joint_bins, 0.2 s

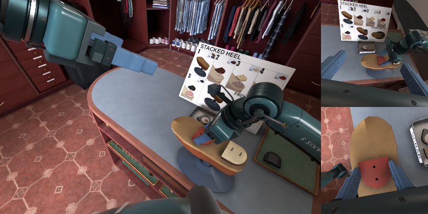R joints 53 34 -57 117 -116 85 6, 427 -47 178, 20 40 -90, 89 -45 0, 57. L joints 75 56 -26 143 -91 86 42, 350 128 455, 62 -56 -56, -66 -75 1, 110. Torso joints 439. Base. Camera 110 18 572, 71 16 -69, 22 -97 0

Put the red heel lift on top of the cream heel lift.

132 127 130 129 132 132 130 100 128 128 128 128 128 128 128 255 128 128 128 128
